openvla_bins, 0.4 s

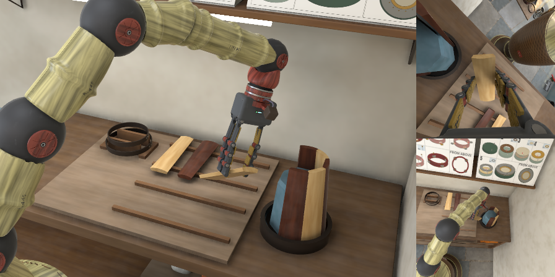R 67 69 1175, -27 93 26, -88 -13 -45, 48. Base. Camera 839, 1 -86 -52

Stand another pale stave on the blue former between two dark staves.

169 108 148 65 108 76 70 128 128 128
